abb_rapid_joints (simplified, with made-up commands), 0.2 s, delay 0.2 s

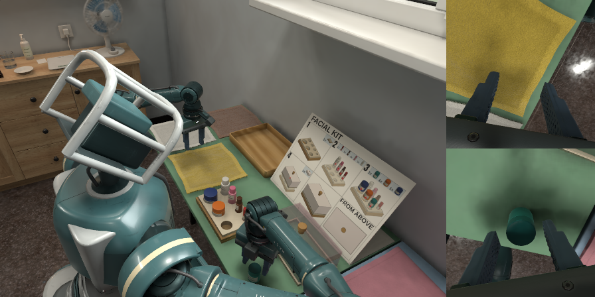R joints 106 58 -105 138 -86 83 -121, 302 -192 62, 0 0 -100, 34 -94 0, 51. L joints 94 63 -76 114 98 -105 -39, 399 284 150, 0 1 -100, -100 1 0, 50. Torso joints 249. Base. Camera -69 -556 823, 47 66 -59, 82 -58 1
T_ROB_R: MoveAbsJ [105.7,57.6,-105.4,138.0,-85.7,82.6,-120.6], v10, fine, tool0;
T_ROB_R: g_MoveTo 51.4;
T_ROB_L: MoveAbsJ [93.8,63.4,-76.5,114.0,98.4,-105.4,-38.7], v10, fine, tool0;
T_ROB_L: g_MoveTo 49.8;
Set_torso [248.7];
Set_base [0.0,0.0,0.0];

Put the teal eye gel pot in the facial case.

T_ROB_R: MoveAbsJ [101.9,57.4,-107.7,138.0,-91.2,80.3,-119.9], v80, fine, tool0;
Set_base [-0.1,0.0,0.0];
